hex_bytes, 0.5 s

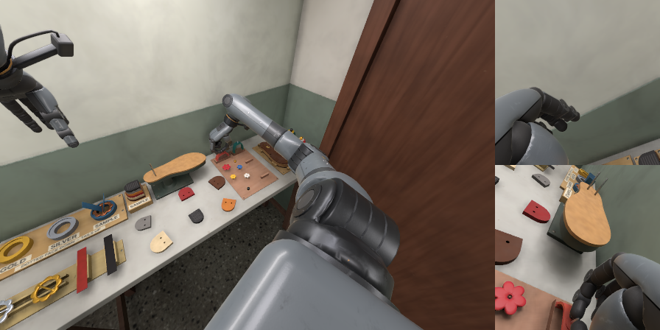R -121 493 595, -2 100 -1, -93 -2 -37, 0, tips 17 37 108, 24 53 109, 6 44 75, -13 40 67. L -393 198 310, 0 100 0, 77 0 -64, 96, tips 17 13 122, 29 -106 123, 6 -107 125, -18 -107 121. Camera 538, 0 69 72, 100 0 0

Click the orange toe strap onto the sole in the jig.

800800800800800800FFA80581D7F88007E37F88008027BC7FF8017BD800800800800800800000800800800800800800800800800800800800
